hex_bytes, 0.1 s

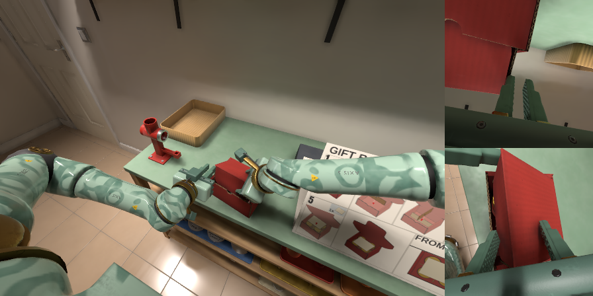R 70 454 334, -26 81 53, 48 -37 80, 60. L -43 446 382, 42 29 86, -90 0 44, 14. Base. Head 25 43. Camera 581, 0 68 74, 100 0 0

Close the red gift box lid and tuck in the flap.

7E57D083E80E80580D799800800800800800800DF7800800800800800
